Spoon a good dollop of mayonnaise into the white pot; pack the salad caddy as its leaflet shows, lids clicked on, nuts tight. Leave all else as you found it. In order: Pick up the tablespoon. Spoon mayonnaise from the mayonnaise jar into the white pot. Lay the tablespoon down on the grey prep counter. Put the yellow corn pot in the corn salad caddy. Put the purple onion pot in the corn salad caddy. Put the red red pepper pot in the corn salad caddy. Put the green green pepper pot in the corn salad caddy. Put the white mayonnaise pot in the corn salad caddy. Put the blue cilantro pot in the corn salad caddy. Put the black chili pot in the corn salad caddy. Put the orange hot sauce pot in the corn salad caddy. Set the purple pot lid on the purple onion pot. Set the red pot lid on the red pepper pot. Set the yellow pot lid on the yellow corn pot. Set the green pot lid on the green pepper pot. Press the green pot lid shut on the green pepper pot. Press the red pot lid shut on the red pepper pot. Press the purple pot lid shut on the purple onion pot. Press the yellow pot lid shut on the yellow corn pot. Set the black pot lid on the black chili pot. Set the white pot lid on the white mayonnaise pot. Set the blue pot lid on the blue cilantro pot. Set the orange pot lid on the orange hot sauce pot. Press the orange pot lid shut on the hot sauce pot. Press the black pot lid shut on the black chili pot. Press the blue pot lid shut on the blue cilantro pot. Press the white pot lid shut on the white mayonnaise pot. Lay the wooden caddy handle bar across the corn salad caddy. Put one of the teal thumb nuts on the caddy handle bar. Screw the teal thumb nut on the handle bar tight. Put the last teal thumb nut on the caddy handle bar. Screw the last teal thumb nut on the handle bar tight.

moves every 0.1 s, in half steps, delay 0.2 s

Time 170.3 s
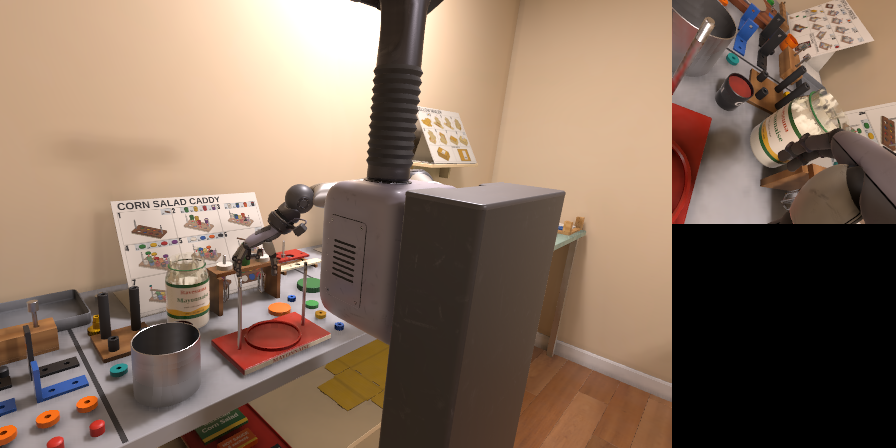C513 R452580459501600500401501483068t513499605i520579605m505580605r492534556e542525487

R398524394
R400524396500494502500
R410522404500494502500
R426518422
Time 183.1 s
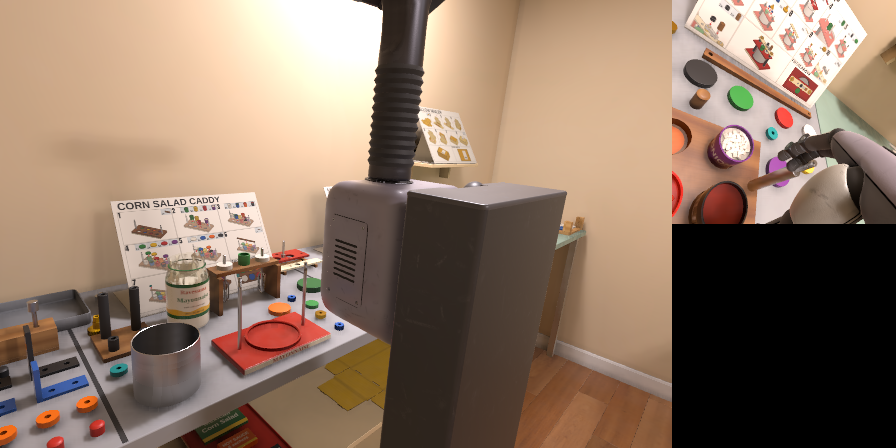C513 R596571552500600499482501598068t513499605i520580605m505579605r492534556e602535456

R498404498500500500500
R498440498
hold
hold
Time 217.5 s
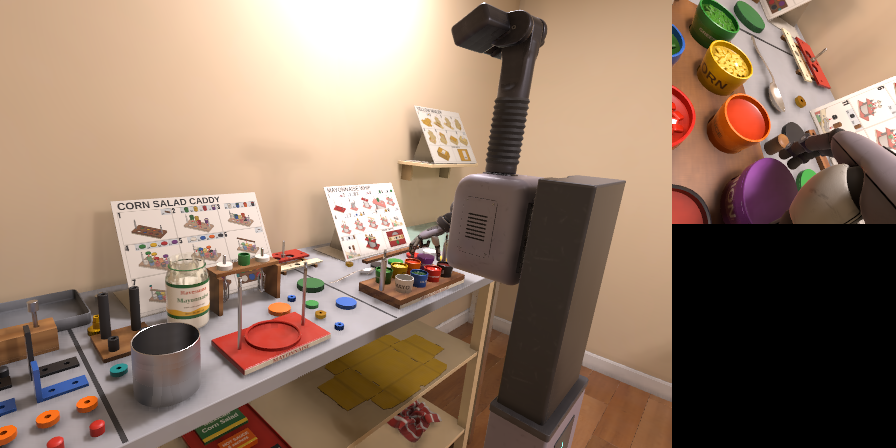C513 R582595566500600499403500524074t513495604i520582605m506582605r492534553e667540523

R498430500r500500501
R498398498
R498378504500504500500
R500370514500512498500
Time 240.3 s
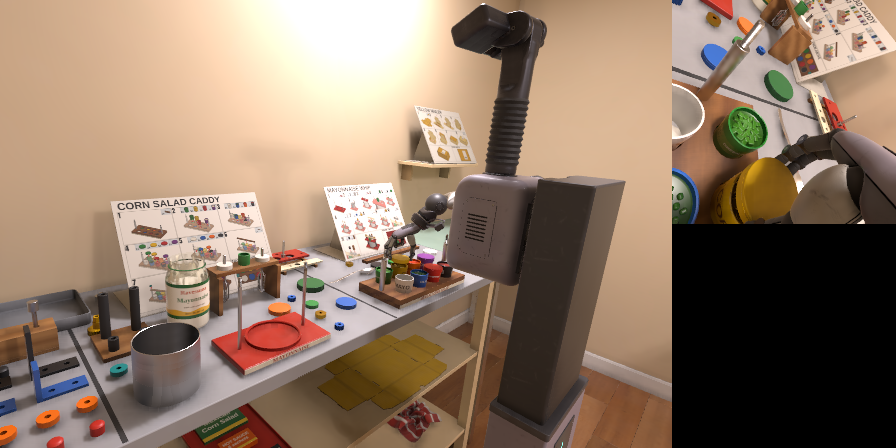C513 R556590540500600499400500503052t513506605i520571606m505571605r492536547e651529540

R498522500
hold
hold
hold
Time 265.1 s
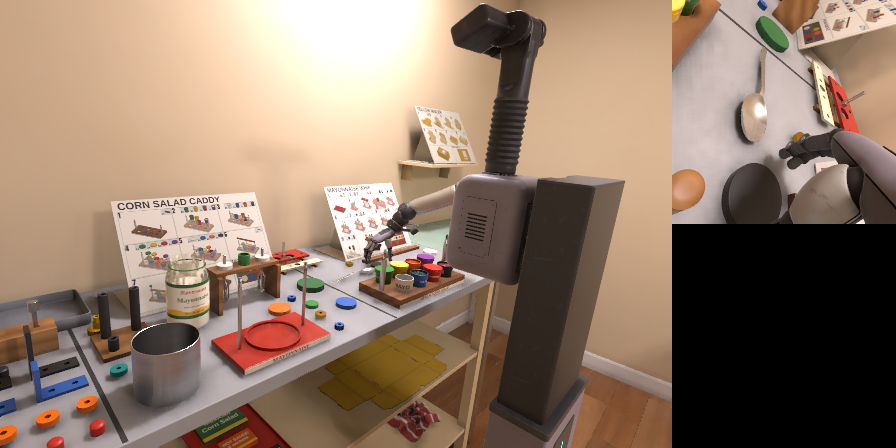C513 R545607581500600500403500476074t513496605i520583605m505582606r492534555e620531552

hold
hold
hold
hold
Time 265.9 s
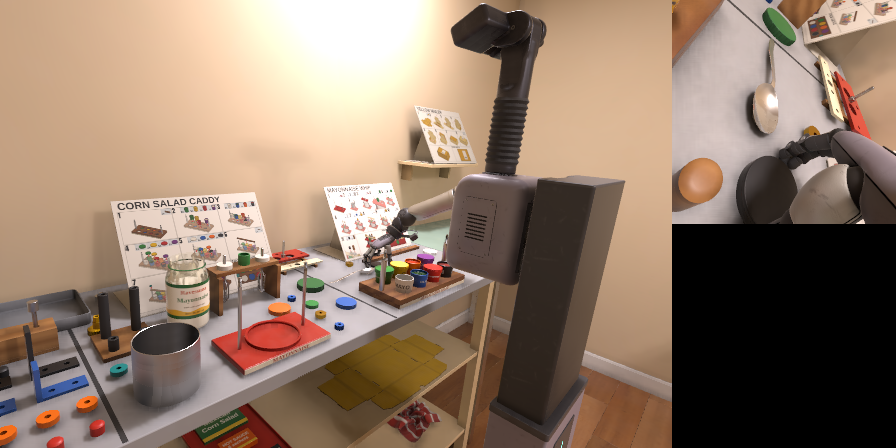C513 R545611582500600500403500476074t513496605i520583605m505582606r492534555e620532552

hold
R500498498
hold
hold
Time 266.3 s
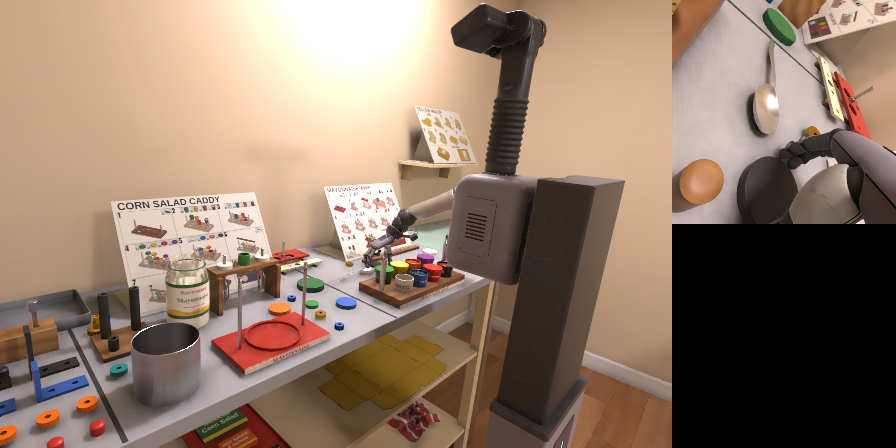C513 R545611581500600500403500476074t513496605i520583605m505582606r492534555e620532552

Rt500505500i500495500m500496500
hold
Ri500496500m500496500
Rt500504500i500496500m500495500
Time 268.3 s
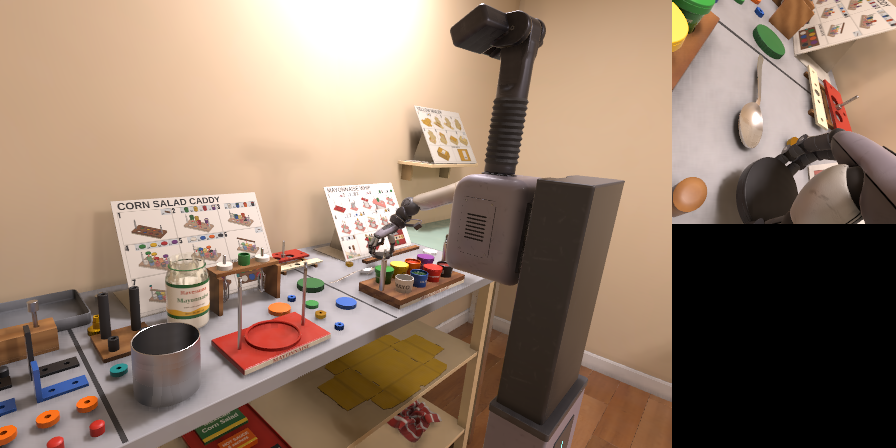C513 R549596579500600500402500479052t513506605i520571605m505571605r492534550e632525549

R614464426500516500500
R616468426500518500500r500501499
R616470428500518500500
R618470428500518500500
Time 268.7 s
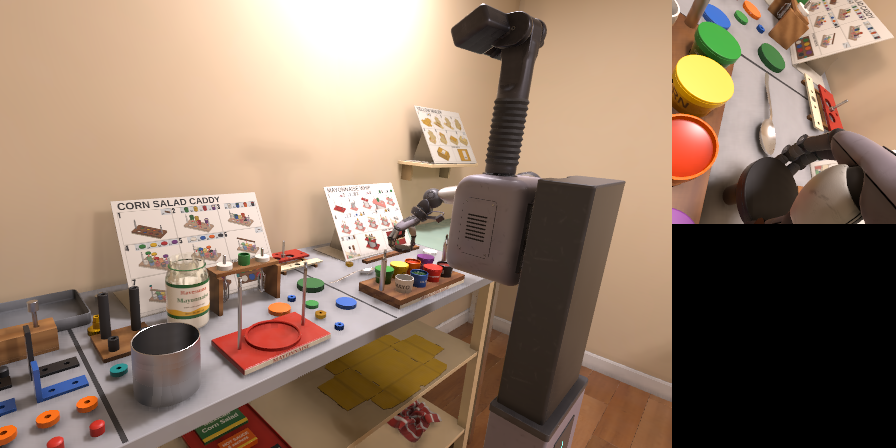C513 R567588569500600500401500488052t513506605i520571605m505571605r492534549e656531536

R616476430498518498500
R614484432498518498500r500501499
R596504444498514498500
R564528464
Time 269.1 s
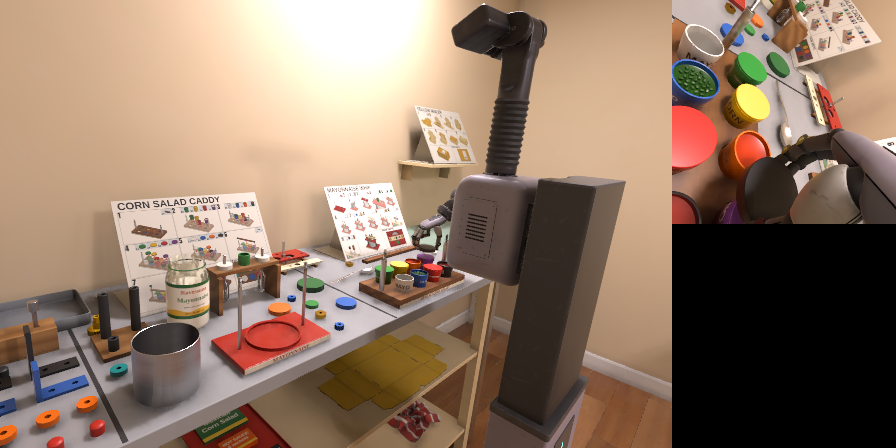C513 R586584557499600500400499498052t513506605i520571605m505571605r492535548e671546515

R534536482500504498500
R512528494
R502514498
hold
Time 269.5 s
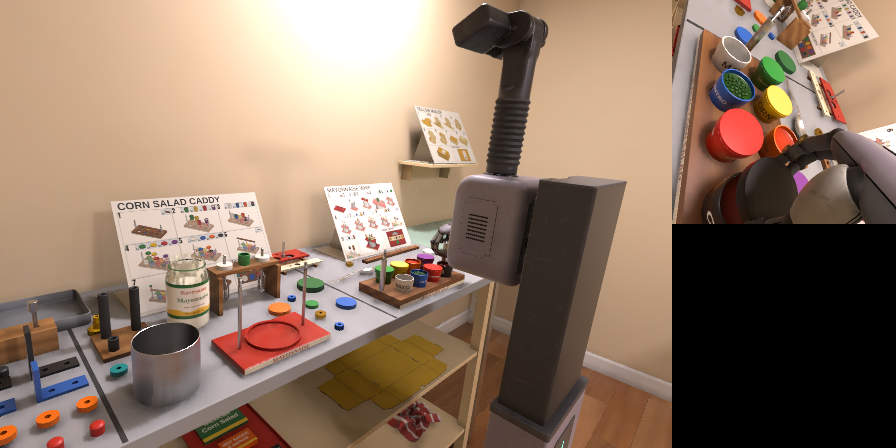C513 R596587551500600500400500503052t513506605i520571605m505571605r492536547e675550504

hold
hold
R498500500
hold
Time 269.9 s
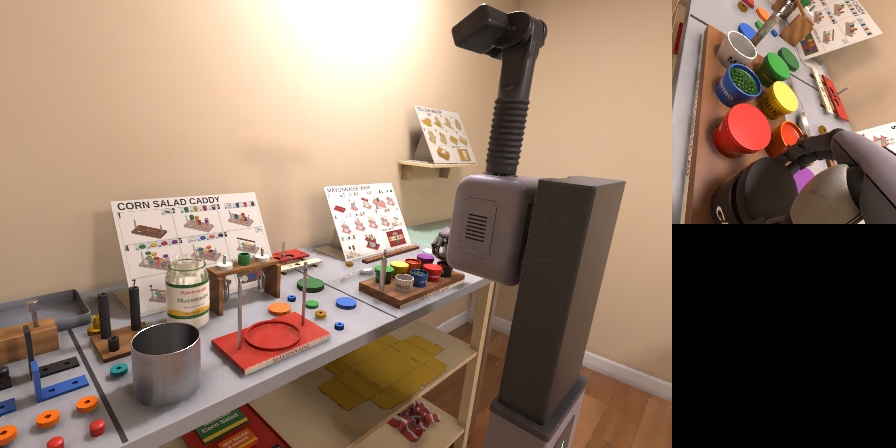C513 R597589551500600500400500503052t513506605i520571605m505571605r492536547e675550504

R496500502
R496500502
R496500502
hold
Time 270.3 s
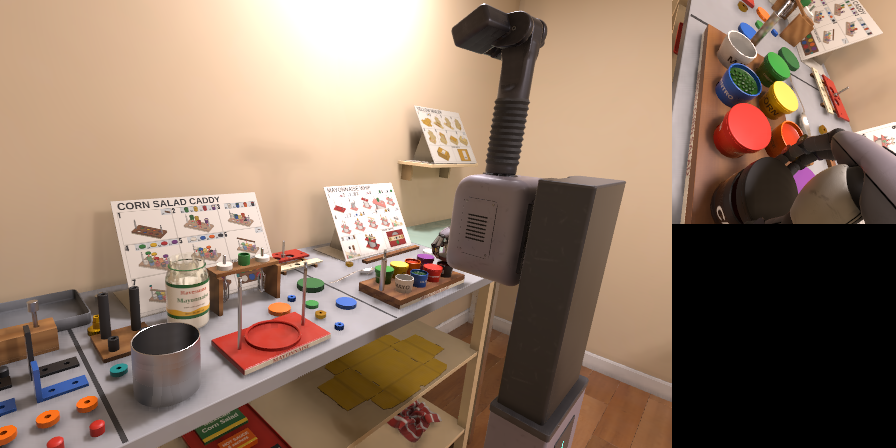C513 R597589551500600500400500503052t513506605i520571605m505571605r492536547e675550504

hold
hold
R496510498
R496518496502500502500
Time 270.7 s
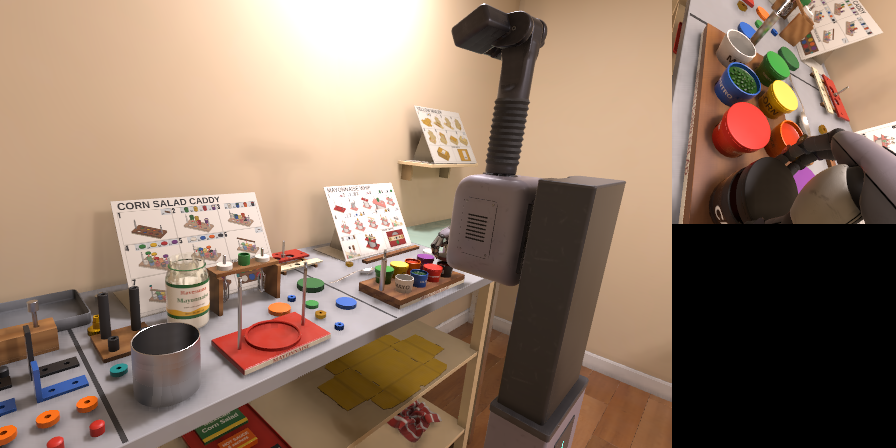C513 R596589552500600500400500503052t513506605i520571605m505571605r492536547e675550505

R496524496
R496524496
R498524498
R498522500
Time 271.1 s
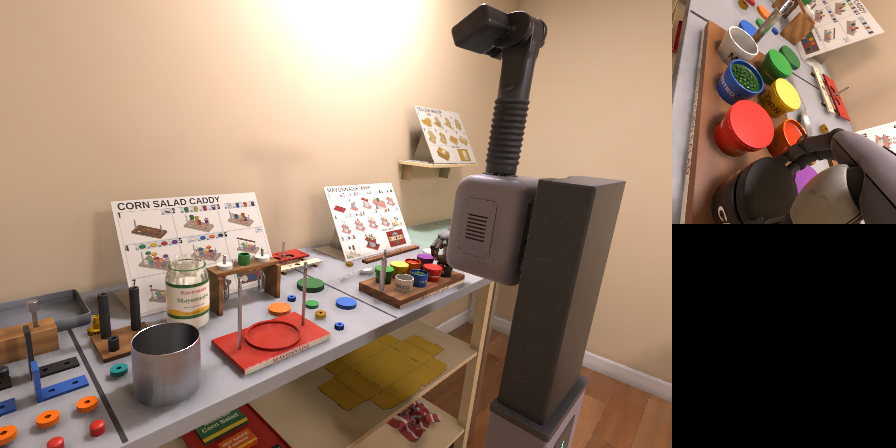C513 R596592551499600501400499503052t513506605i520571605m505571605r492536547e675550504

R498516500
hold
hold
hold
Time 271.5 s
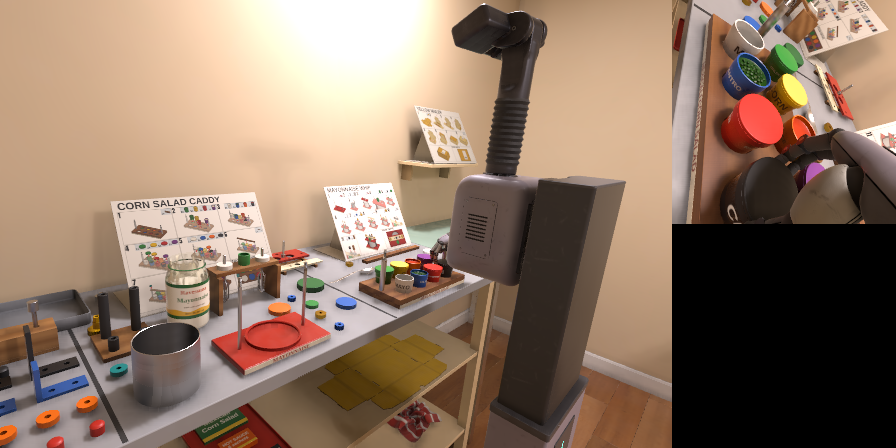C513 R596595551499600501400499503052t513506605i520571605m505571605r492536547e675550504

Rt501521498i499490499m500489498
Rt500507500i500497500m500496500
Rt500499500i500501500m500501500
Rt500498500i500502500m500502500
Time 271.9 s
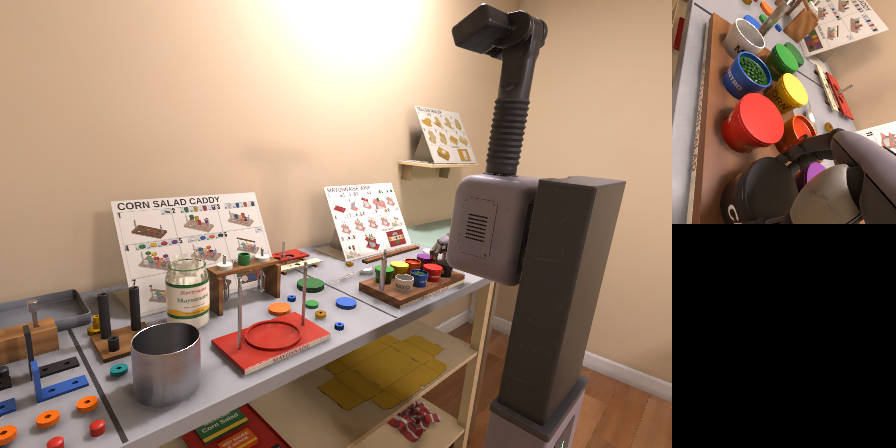C513 R596595551499600501400499503052t513506605i520571605m505571605r492536547e675550504

Rt500497500i500503500m500503500
Rt500497500i500504500m500504500
Rt500491500i500510500m500510500r500499504
Rt500493500i499508500m500508500r500498505
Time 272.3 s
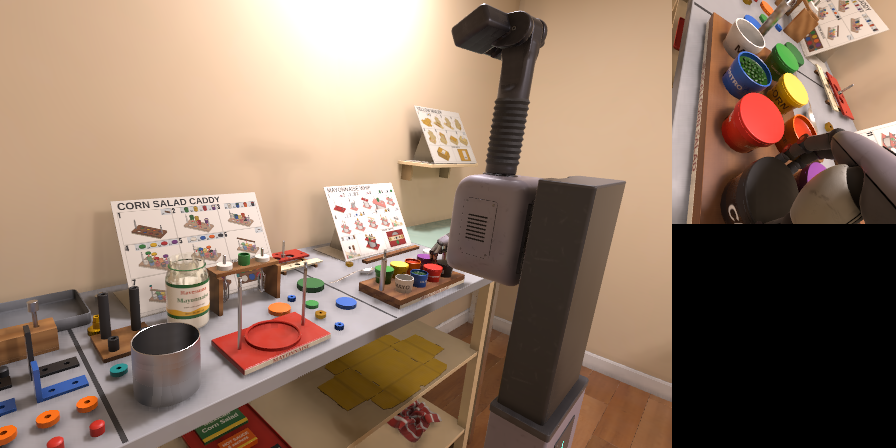C513 R596595551499600501400499503060t513502605i521574605m505575605r492536547e675550504

Rr500498505
Rr500499504
R498494498r500500503
R498472498t500501500
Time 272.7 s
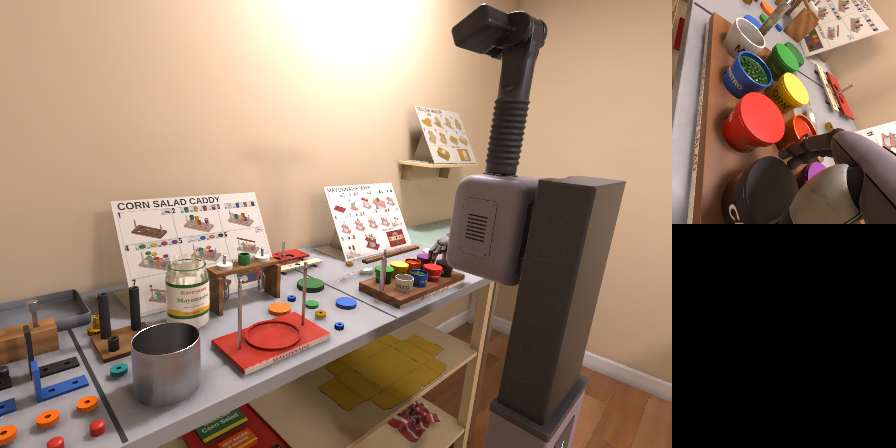C513 R596595551499600501400499503074t513495605i520582606m505582605r492534552e675550504

R498444502r500500502
R500408514500504500500r500500501
R502390530500510500500
R506402566500524500500
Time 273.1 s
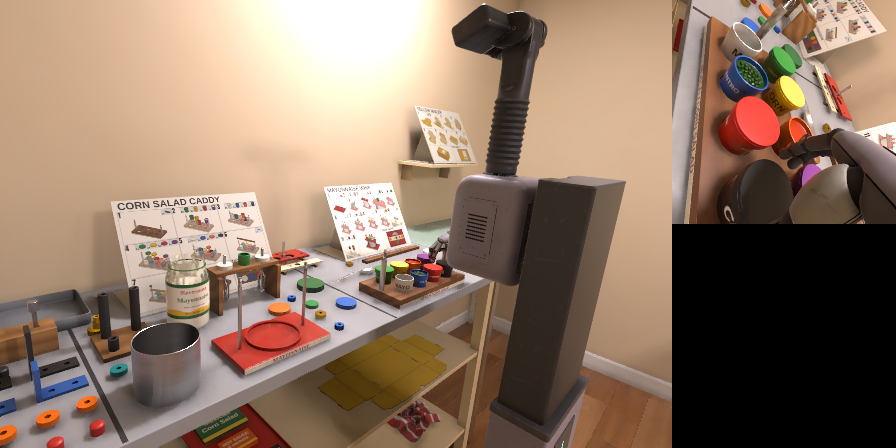C513 R596588552499600501400499504074t513496605i520582606m505583605r492534555e675550504

R508432600498536500500
R510472628498546500500
R512502640500550500500
R512522644500552500500
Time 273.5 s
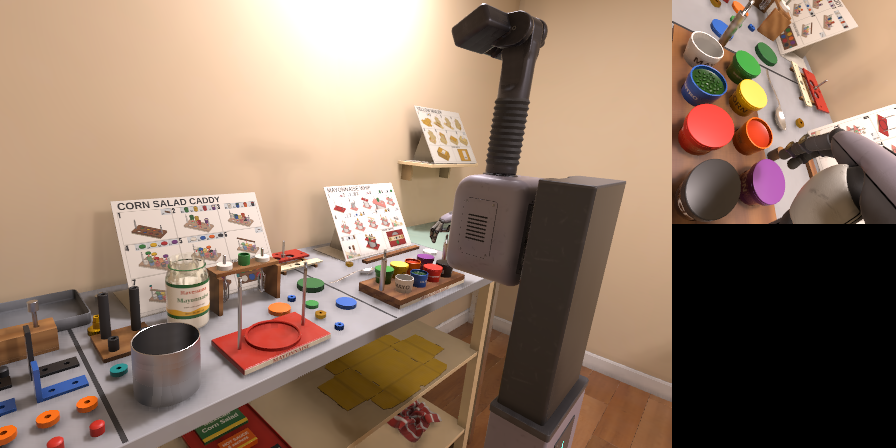C513 R598576565499600500402499520074t513496605i520582606m505583605r492534555e673546512

R514528646500552500500
R514532646500552498500
R516534648500552498500
R516534648502552498500
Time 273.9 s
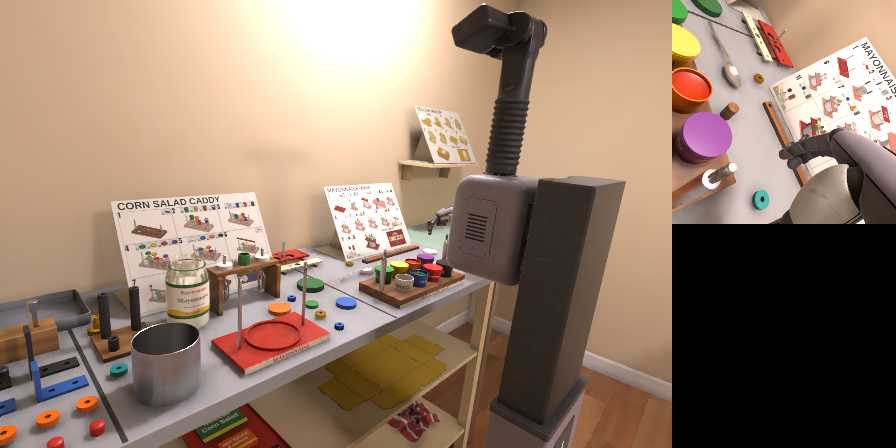C513 R599579585499600499410499543074t513496605i520582606m505583605r492534555e668540522

R516532648502552498500
R514532648502552498500
R514532646502552498500
R516538642502552498500
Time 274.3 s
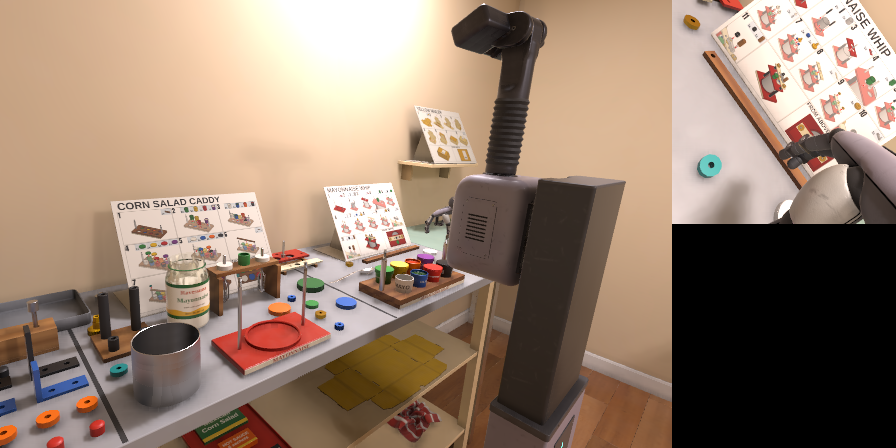C513 R602584609499600499426500567074t513496605i520582606m505583605r492534555e658532534

R516546632502548498500
R510554596502534498500
R504560556504520498500
R502546522
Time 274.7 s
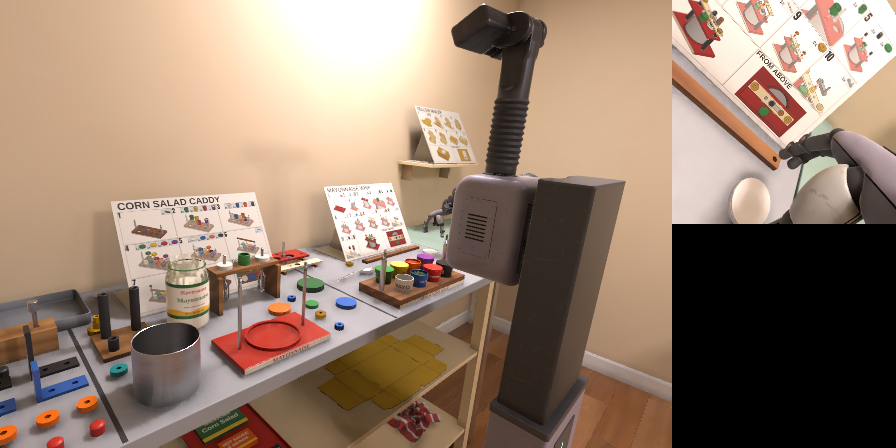C513 R605590632499600498447501585074t513496605i520582606m505583605r492534555e639527546

hold
hold
hold
R500500498500500500500
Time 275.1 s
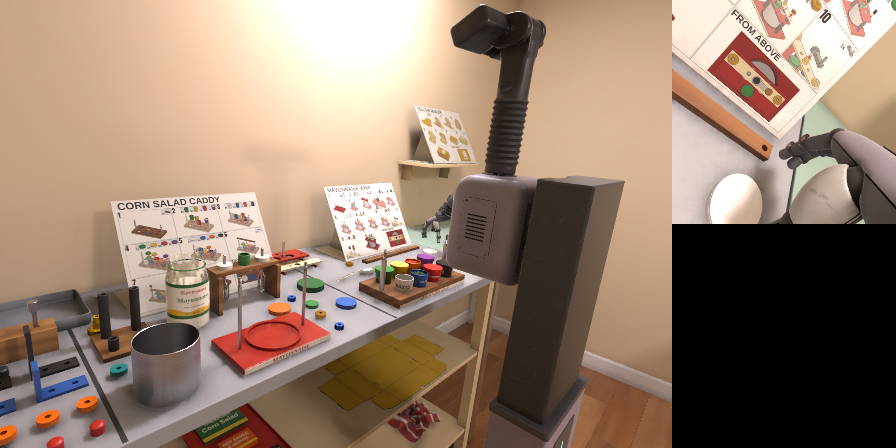C513 R605597637500600500452500588074t513496605i520582606m505583605r492534555e635530548

hold
hold
hold
R498514496
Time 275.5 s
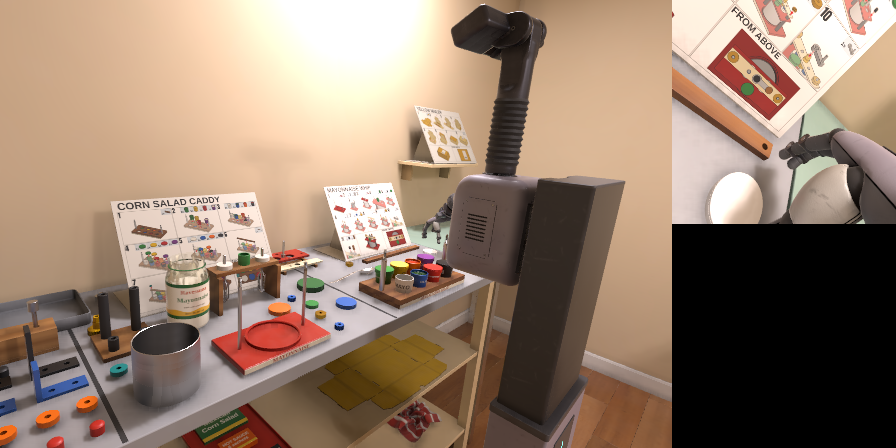C513 R605598637500600500452500588074t513496605i520582606m505583605r492534555e634530548

R498532494
R498550494
R500556496
R500554496
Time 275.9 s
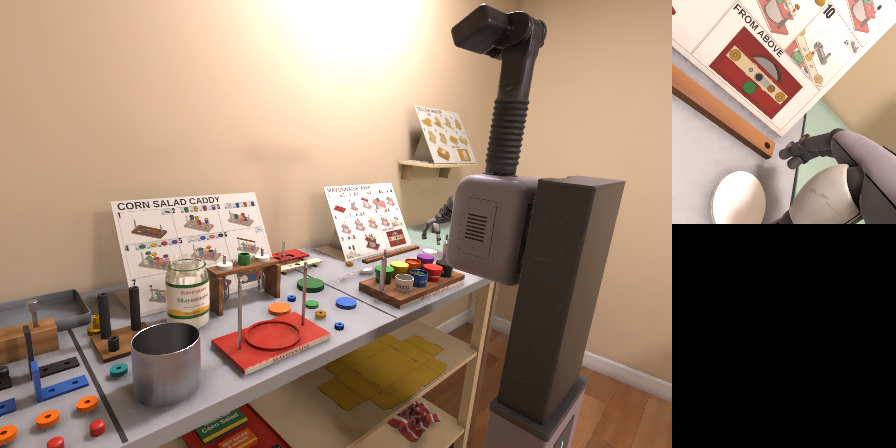C513 R605601636500600499452500588074t513496605i520582606m505583605r492534555e633532549

R500546496
R500530496
hold
hold
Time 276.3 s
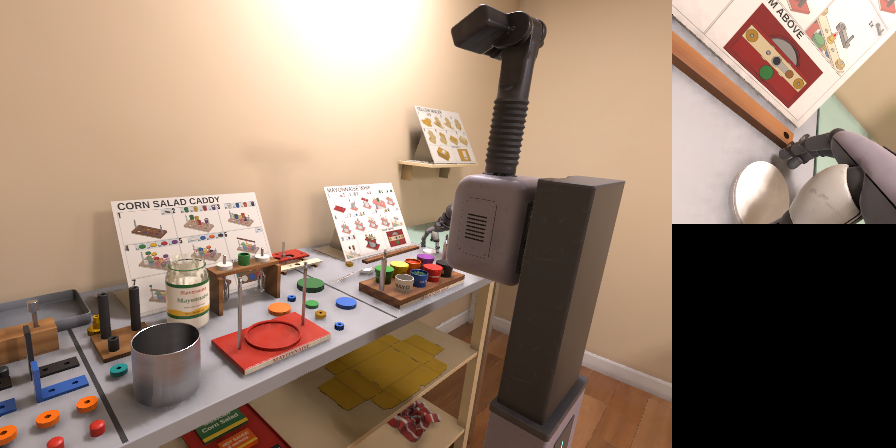C513 R605609636500600499452500588074t513496605i520582606m505583605r492534555e630537549

hold
hold
hold
hold
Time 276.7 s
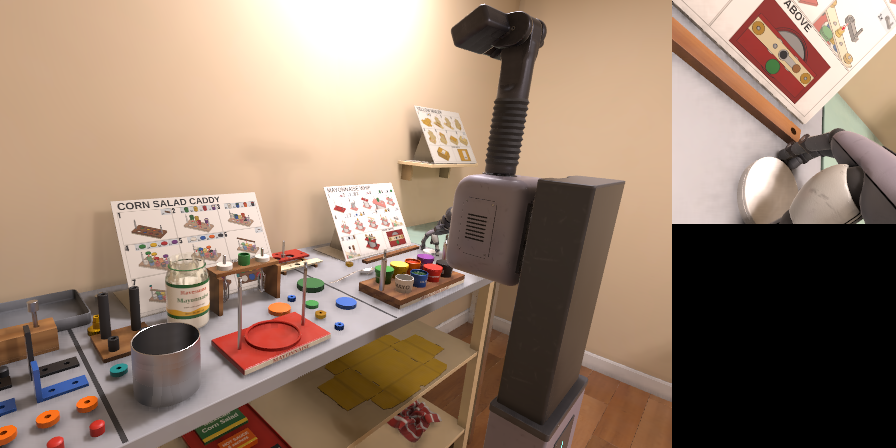C513 R605611636500600500452500588074t513496605i520582606m505583605r492534555e630537549

R500496496
R500494496
hold
R500496496
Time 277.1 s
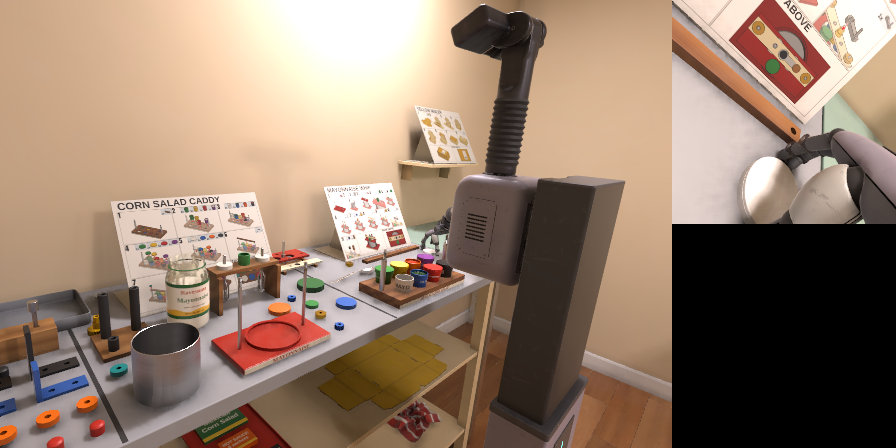C513 R605611636500600500452500588074t513496605i520582606m505583605r492534555e630537549

hold
hold
Rt500503500i500497500m500497500
Rt500505500i500496500m500495500
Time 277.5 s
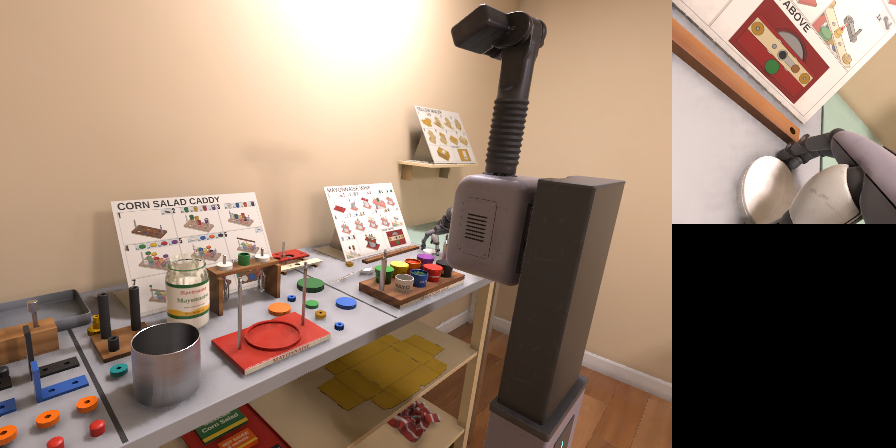C513 R606610636500600500452500588074t513496605i520582606m505583605r492534555e631537549

Ri500496500
Rt500504500i500496500m500495500
Rt500504500i500496500m500495500
Rt500504500i500496500m500495500
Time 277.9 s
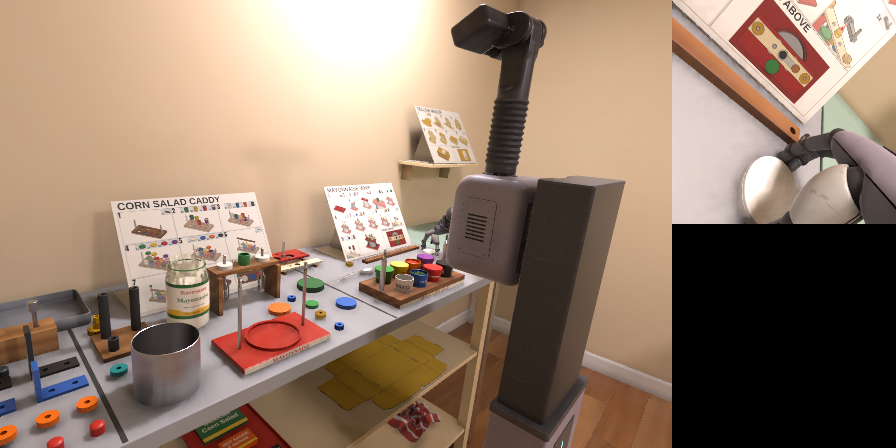C513 R606610636500600500452500588064t513501605i520577606m505578605r492534555e631537549

Rt500504500i500496500m500495500
Rt500504500i500496500m500495500
Rt500499500i500496500m500500499
Rt500503500i500499500m500499500
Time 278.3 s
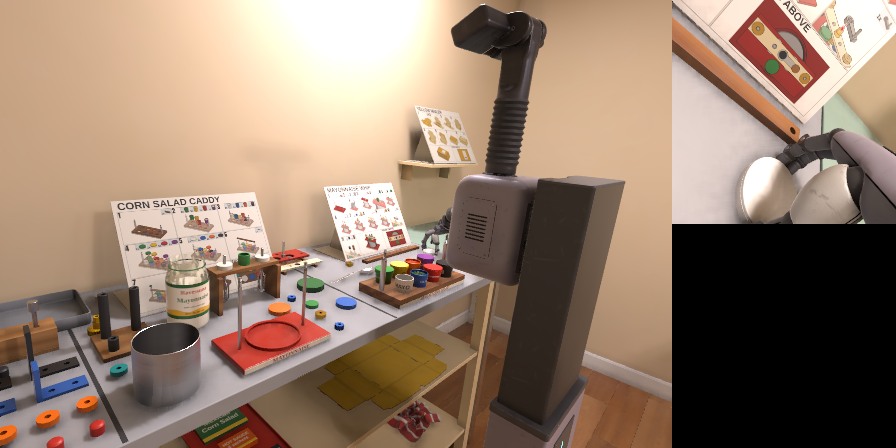C513 R605610636500600500452500588056t513504605i520573606m505573606r492534555e631537549

Rt500514500i500496500m500494499r500500498
Rt501525497i499491499m500489498
R498494496t501527496i499488499m500487497r500500497
R496478494500496500500
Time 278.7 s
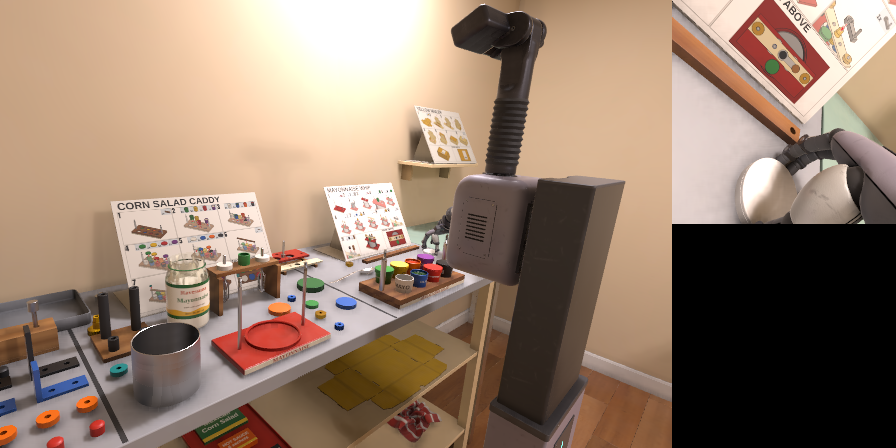C513 R605610636500600500452500588054t513506605i520572606m505572605r492534554e631537549

R490460490502492500500t501526496i499486499m500485497r500500498
R478454480502480500500r500500498
R464462468500468500500r500500498
R454472460500456500500
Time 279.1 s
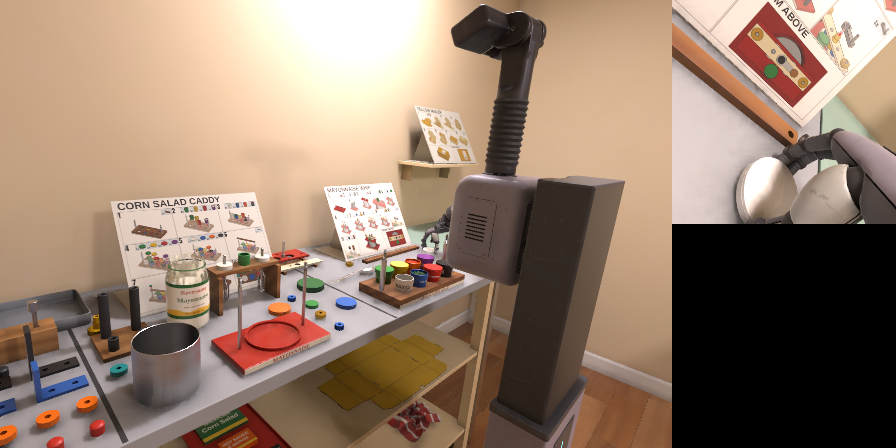C513 R604606635500600500448500586052t513507605i520571605m505572605r492534551e633534549

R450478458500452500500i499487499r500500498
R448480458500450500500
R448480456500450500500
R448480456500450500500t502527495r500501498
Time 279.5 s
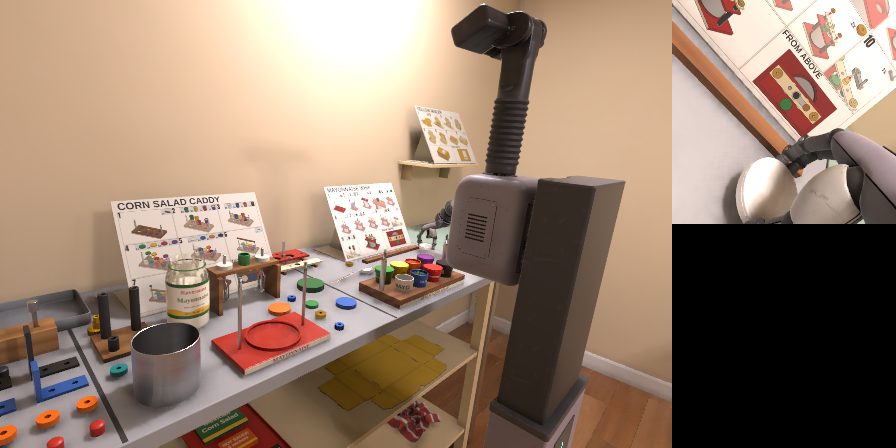C513 R598603630500600500431500573052t513507605i520571605m505572605r492534550e636532548

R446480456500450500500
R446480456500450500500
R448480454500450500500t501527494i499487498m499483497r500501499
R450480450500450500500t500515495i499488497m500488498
